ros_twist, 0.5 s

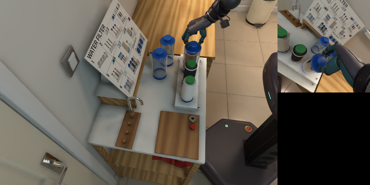R 432 -194 219, 0 0 -100, 99 13 0, 35, tips 14 20 124, 24 69 126, 6 69 125, -10 42 56, -22 41 51. Base. Camera 484 547 868, 19 -54 -82, -98 -20 -9

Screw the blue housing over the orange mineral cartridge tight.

twist: {linear: {x: 0.002, y: 0.000, z: 0.001}, angular: {x: 0.00, y: 0.00, z: -1.72}}
gripper: {position: 0.020}
thumb: {thumb_x: 0.003, thumb_y: 0.000, thumb_z: 0.000}
index: {index_x: 0.000, index_y: 0.000, index_z: 0.000}
middle: {middle_x: 0.000, middle_y: 0.000, middle_z: 0.000}
ring: {ring_x: -0.001, ring_y: 0.002, ring_z: -0.001}
little: {little_x: 0.000, little_y: 0.000, little_z: 0.000}
cmd_vel: {linear: {x: 0.000, y: 0.000}, angular: {z: 0.000}}
